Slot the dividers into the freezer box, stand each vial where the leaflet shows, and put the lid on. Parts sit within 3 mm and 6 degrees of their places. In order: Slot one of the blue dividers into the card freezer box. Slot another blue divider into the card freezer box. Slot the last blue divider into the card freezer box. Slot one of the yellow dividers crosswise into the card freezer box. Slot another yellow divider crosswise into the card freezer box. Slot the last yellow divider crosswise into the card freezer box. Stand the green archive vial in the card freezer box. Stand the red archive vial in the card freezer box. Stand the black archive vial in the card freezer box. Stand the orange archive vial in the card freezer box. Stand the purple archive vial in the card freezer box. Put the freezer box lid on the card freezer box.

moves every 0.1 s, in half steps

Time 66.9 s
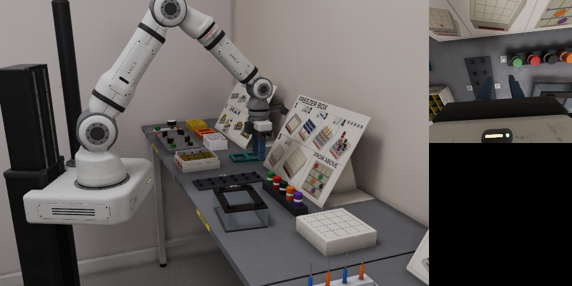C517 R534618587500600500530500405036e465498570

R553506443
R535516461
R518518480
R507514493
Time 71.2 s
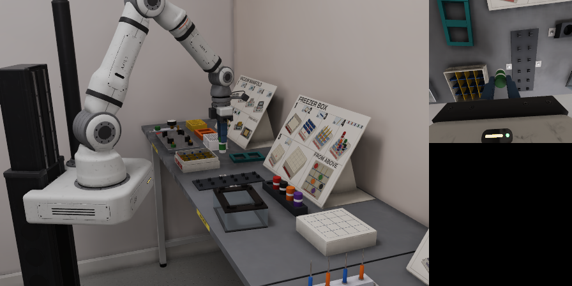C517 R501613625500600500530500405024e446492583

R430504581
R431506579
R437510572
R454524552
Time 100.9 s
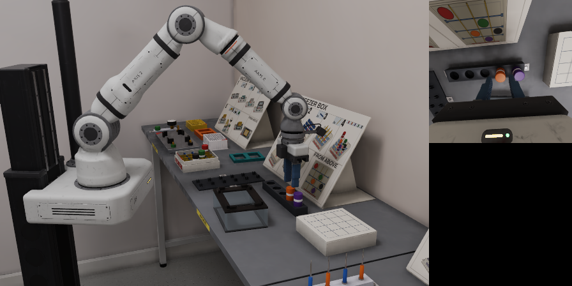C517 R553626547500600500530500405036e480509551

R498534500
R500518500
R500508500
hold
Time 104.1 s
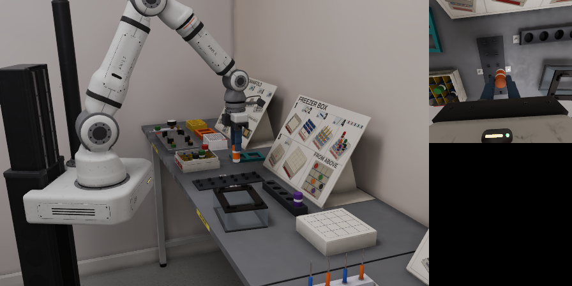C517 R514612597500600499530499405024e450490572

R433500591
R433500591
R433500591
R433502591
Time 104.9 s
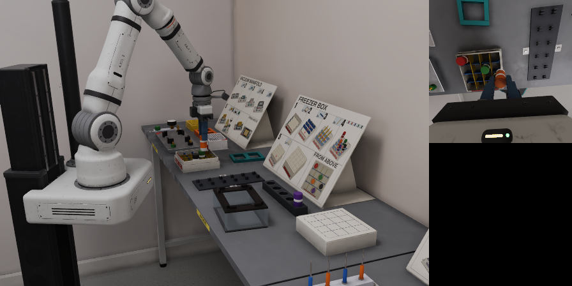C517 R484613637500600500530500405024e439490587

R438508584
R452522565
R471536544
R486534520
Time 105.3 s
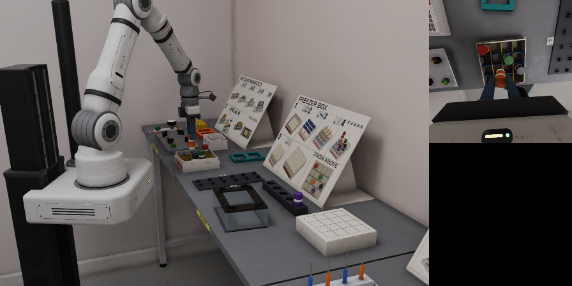C517 R473618651500600500530500405024e437493596

R497520506
R500508500
hold
hold
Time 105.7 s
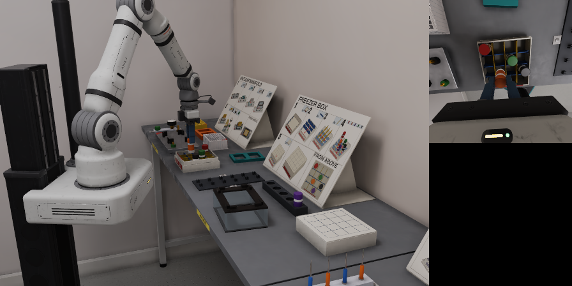C517 R473621651500600500530500405024e438495598

R500500500
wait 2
R500502500
R500506500
R500510500
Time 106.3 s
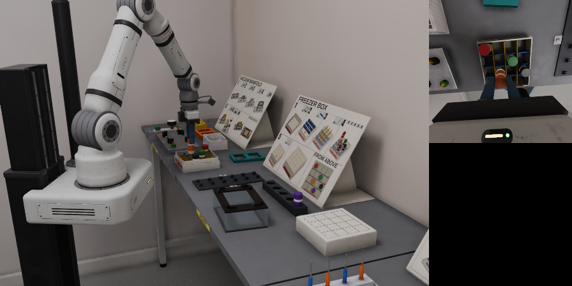C517 R473621652500600500530500405024e438495598

R500512498
R500510498
R500510500
R500510500
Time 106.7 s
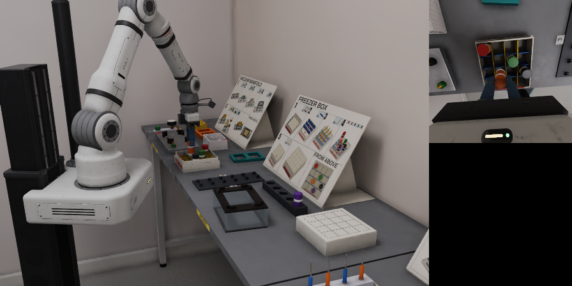C517 R473623651500600500530500405024e439496599

R500512500
R500510500
R500510500
R500510500
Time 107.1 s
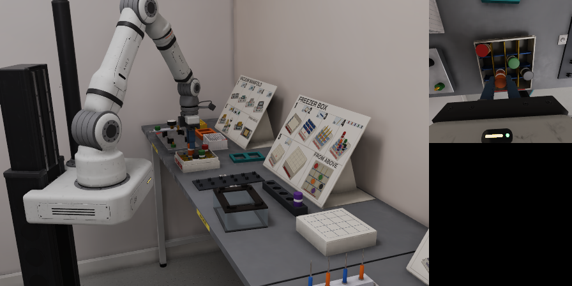C517 R473626651500600500530500405024e440497600

R500512500
R500512500
R500510500
R500510500
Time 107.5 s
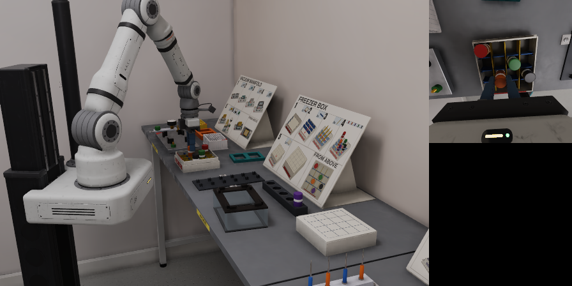C517 R473628651500600500530500405024e440498602

R500510500
R500510500
R500510500
R500510500
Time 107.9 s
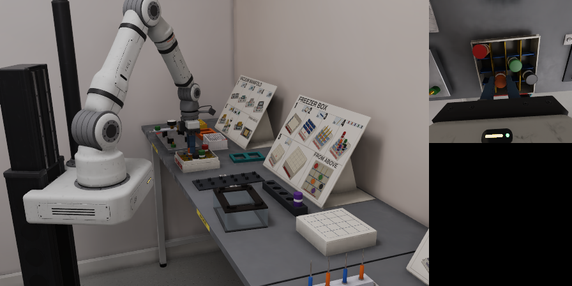C517 R473631651500600500530500405024e441499603

R500508500
R500504500
R500500500
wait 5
R500500500500500500510
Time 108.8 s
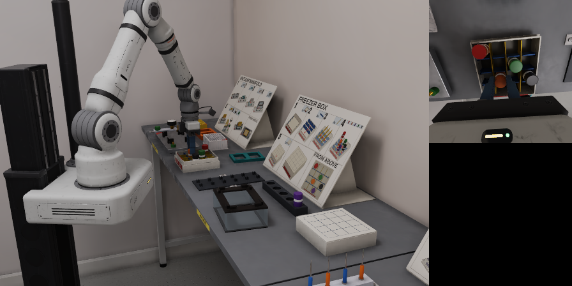C517 R473631651500600500530500405024e442499604

R500500500500500500509
hold
hold
R500498500
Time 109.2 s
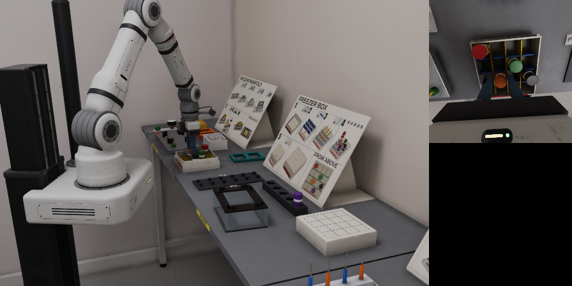C517 R473631651500600500530500405033e442499604

R500486500
R500470498
R508456487
R521452471500500500503
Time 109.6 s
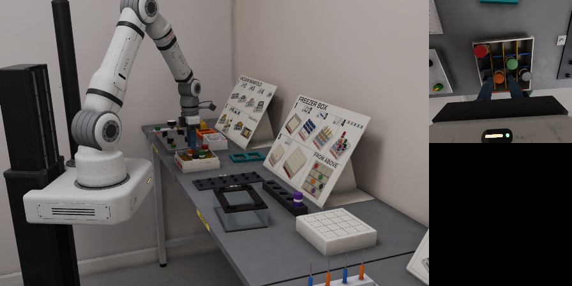C517 R474625650500600500530500405033e440497600

R539466445
R553484423
R563496411
R567496407
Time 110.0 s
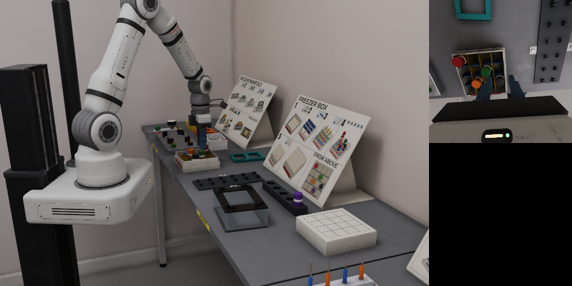C517 R486621634499600501530501405036e442493591

R567496407
R567496407
R567496407
R567496405
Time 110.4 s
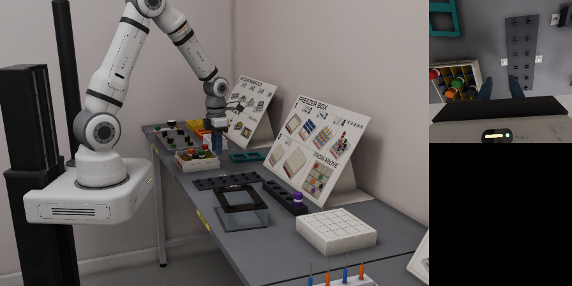C517 R500620614500600501530501405036e448492581

R567496405
R567496405
R567496407
R569496407
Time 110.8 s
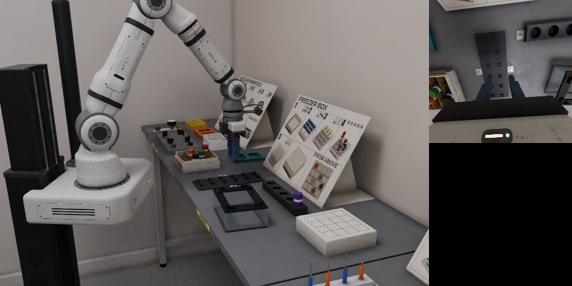C517 R514620595500600501530501405036e454493573

R569498407
R569496407
R567496407
R567496407
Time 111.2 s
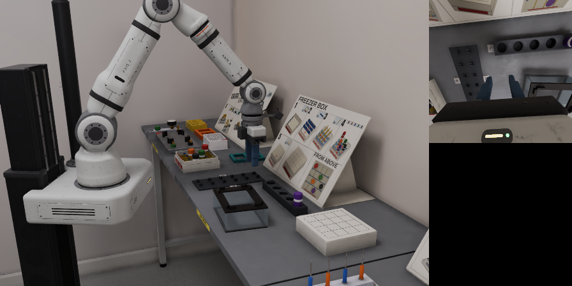C517 R528619575500600500530500405036e461495565

R569496407
R569496407
R569496407
R567496407
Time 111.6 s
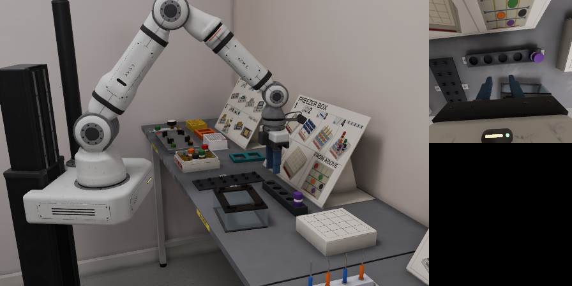C517 R542618555500600500530500405036e469500556

R567496409
R563498411
R551506427
R538514447
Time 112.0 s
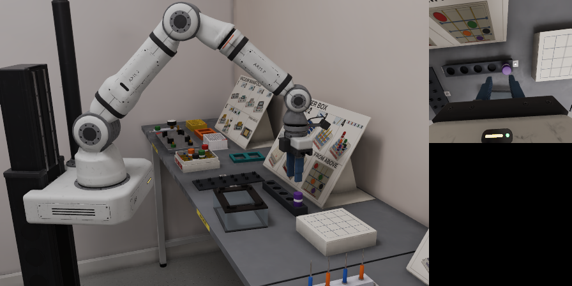C517 R554618538500600500530500405036e477507548

R521518471
R509516489
hold
R500502502
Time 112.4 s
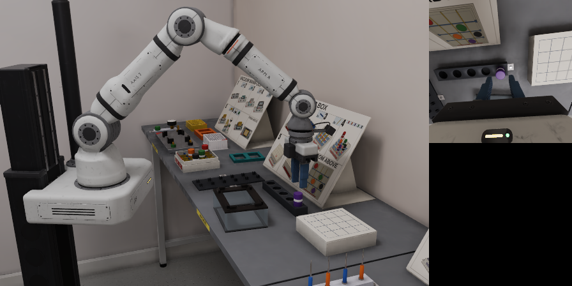C517 R556621536500600500530500405036e480510546

hold
hold
R498512500
R498526500
R498540500
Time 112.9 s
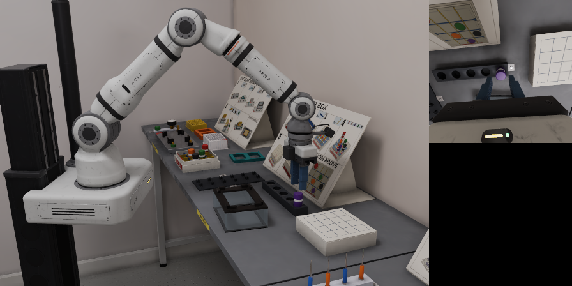C517 R556624536500600500530500405036e481511546

R498544500
R498534500
R500518500
R500508500
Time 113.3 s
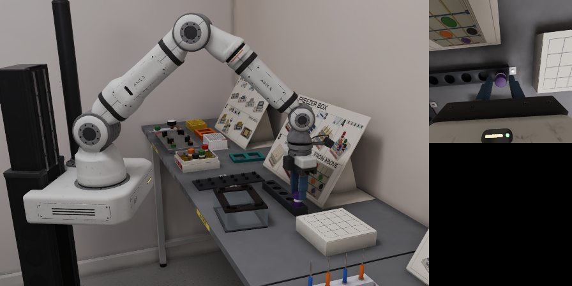C517 R556631536500600500530500405036e484514546

hold
hold
R498498500500500500484
hold
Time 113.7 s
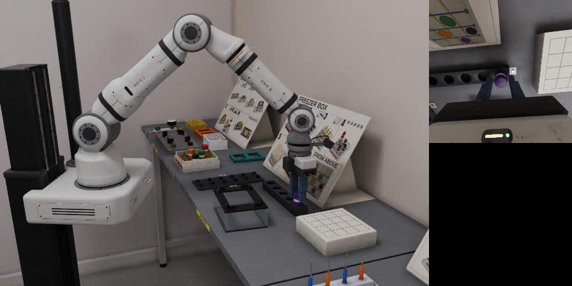C517 R556631536500600500530500405033e484514546

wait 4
R500500500500500500495
hold
hold
R500486500
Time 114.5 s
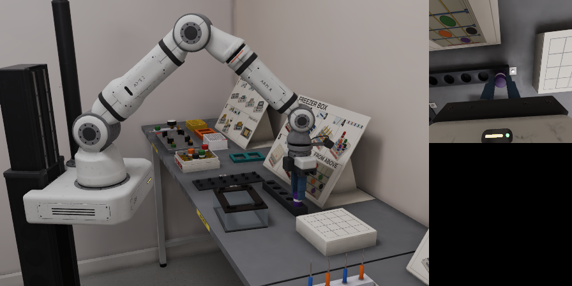C517 R556631536500600500530500405024e484514546

R500468500
R500440500
R495424505
R481428523
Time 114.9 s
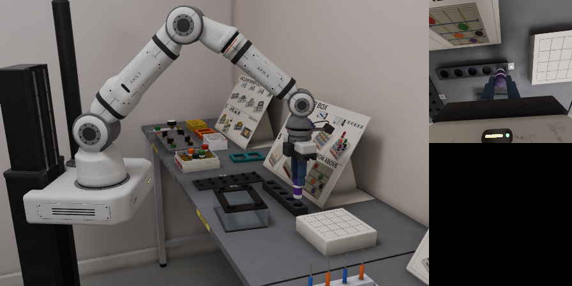C517 R555618537500600500530499405024e479509546

R465448543
R447472563
R435488577
R428494584
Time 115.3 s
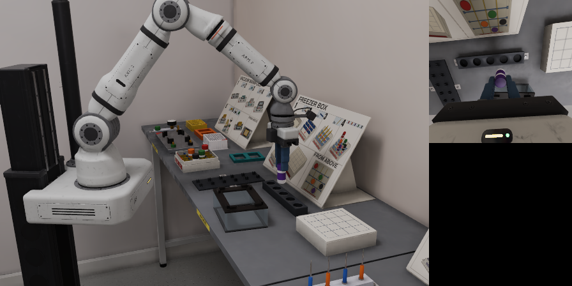C517 R544613551500600499530499405024e470500552

R428496586
R430496583
R430498583
R428498584
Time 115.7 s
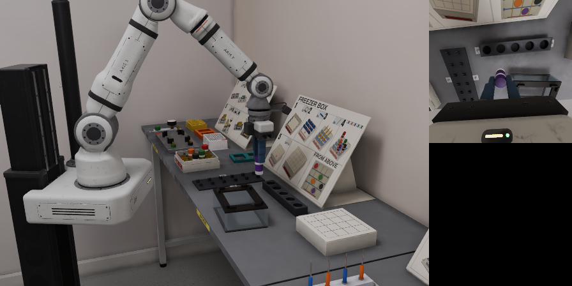C517 R531613566500600499530499405024e460494560

R428498586
R430498585
R430498583
R430498583
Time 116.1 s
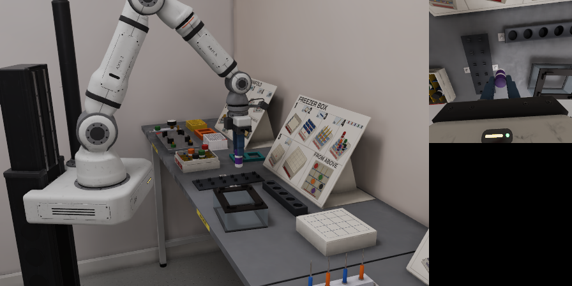C517 R514612586500600499530499405024e450490566

R430498583
R430500585
R430502585
R430502583
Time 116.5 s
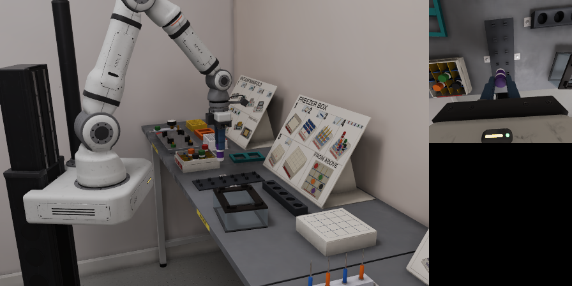C517 R501612602500600499530499405024e443488572

R430502583
R430502585
R430502585
R430502585
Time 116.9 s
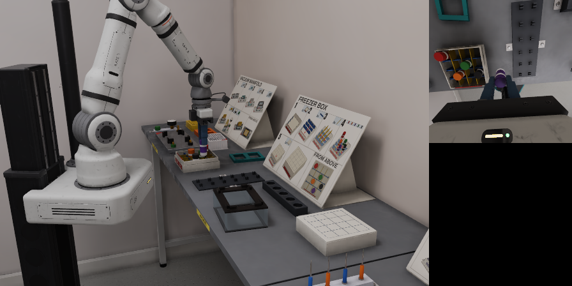C517 R484613621500600500530499405024e437487578

R430504585
R434506585
R439510578
R453522558
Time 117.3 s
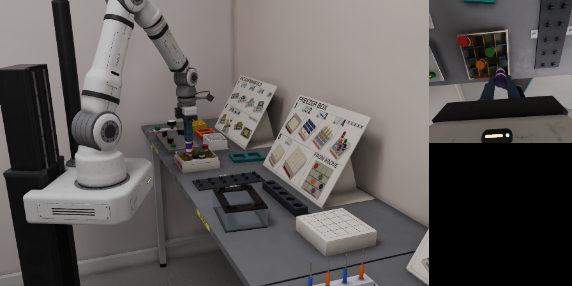C517 R470615638500600500530500405024e433488585

R471534538
R486532520
R497520506
R500508500
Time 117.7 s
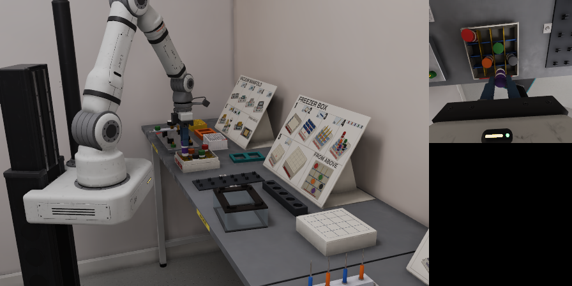C517 R467620641500600500530500405024e434491591

hold
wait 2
R500500500
R500504500
R498508500
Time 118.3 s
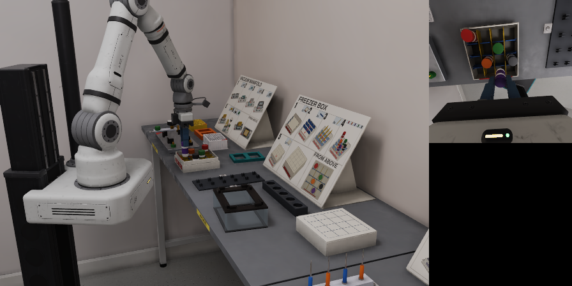C517 R468621641500600500530500405024e434491592

R498510500
R498510500
R500512500
R500512500
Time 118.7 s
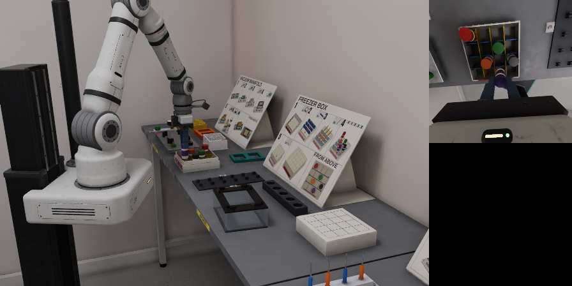C517 R467623641500600500530500405024e435492593

R500510498
R500510498
R500510500
R500512500
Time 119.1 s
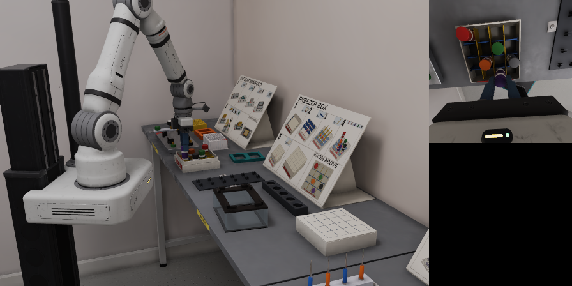C517 R467626641500600500530500405024e436493595

R500510500
R500510500
R500510500
R500512500
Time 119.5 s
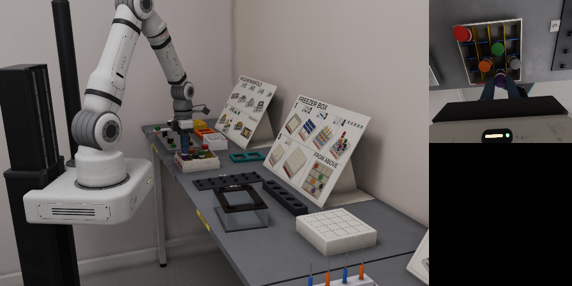C517 R467628641500600500530500405024e437494596

R500512500
R500510500
R500510500
R500510498
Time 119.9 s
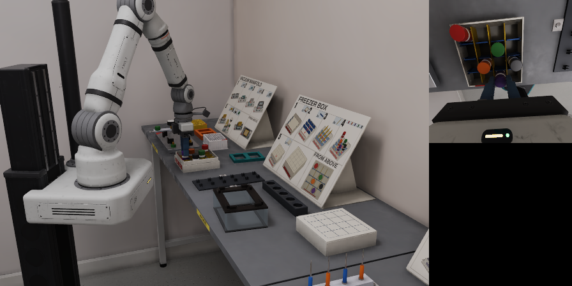C517 R467630641500600500530500405024e438495598

R500508498
R500506500
hold
R500500500
hold
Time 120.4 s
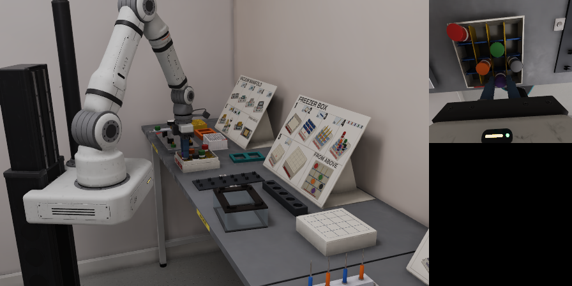C517 R467631641500600500530500405024e439495598

hold
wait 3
R500500500500500500510
R500500500500500500509
hold
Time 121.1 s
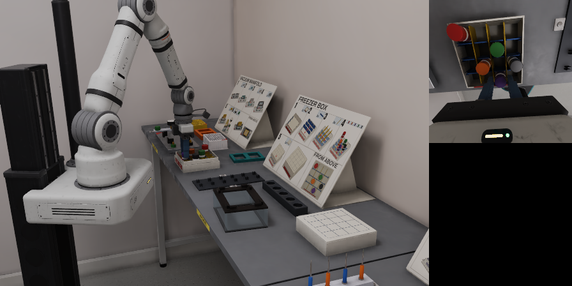C517 R467631641500600500530500405034e439495598

hold
R500498500
R500486500
R502470500
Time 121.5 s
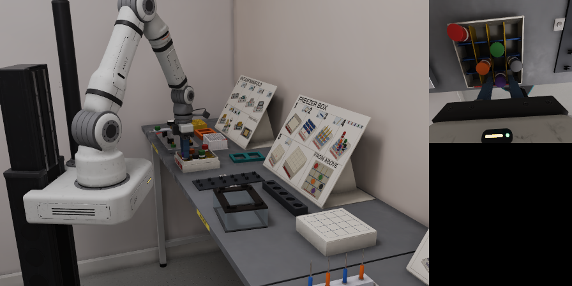C517 R467630641500600500530500405033e438495598

R509456489
R519450473500500500540
R538462447500500500540
R553478425502500500540
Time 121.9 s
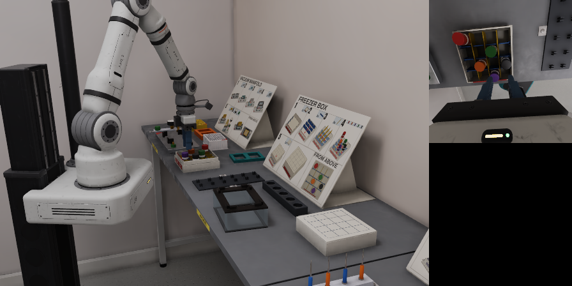C517 R470622637500600501530501405033e436490589

R564486413502500502540
R565486409502498502540
R565488409502498500540
R565488409502500500540
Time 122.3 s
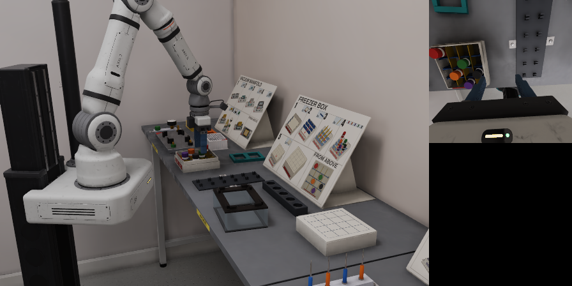C517 R485619617499600503531503405070e440488579

R567490411502500500540
R567490411502500500500
R567492409
R567492409500500500500
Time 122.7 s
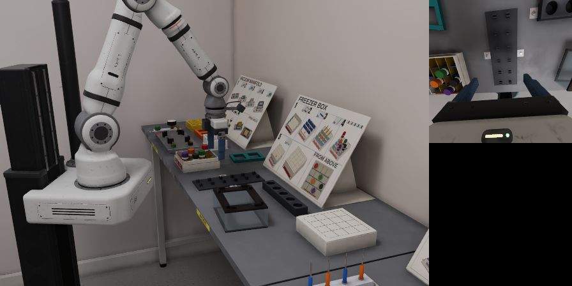C517 R499617598498600505531505405106e444488570

R567494409502500502500
R567496409
R567498409502500500500
R567500409
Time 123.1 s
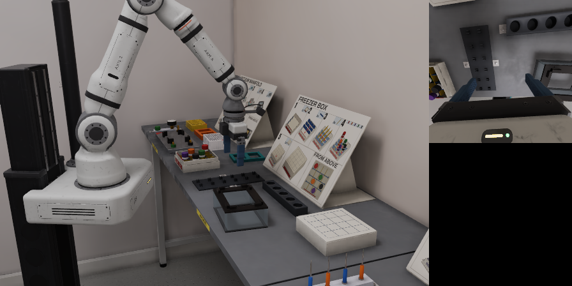C517 R513615579497600507531507405110e451490563

R567500409502500500500
R569500409
R569502409502500500500
R567504411
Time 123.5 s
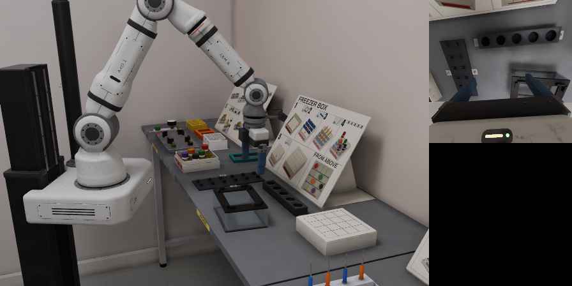C517 R527616560497600509531509405110e460494555

R567506411502500500500
R565506409
R567508409502500502500
R567508409
